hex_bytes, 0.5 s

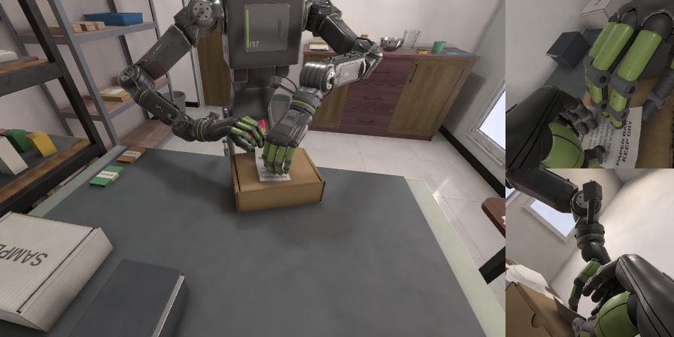R 15 313 511, 78 52 -35, 48 -85 -20, 30, tips 17 23 124, 21 68 125, 3 68 125, -13 68 121, -28 71 110. L 57 337 459, -6 100 -5, 64 8 76, 23, tips 16 -28 125, 21 -66 125, 4 -67 125, -12 -67 122, -27 -69 109. Base. Camera 437, 0 61 79, 100 1 0

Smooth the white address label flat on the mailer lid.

679740522800800800B5E7F080F8058008008008008008008008008008008008008077FD7FE800800800BAA7F580C7FC800800800800800800800800800800800800800800800
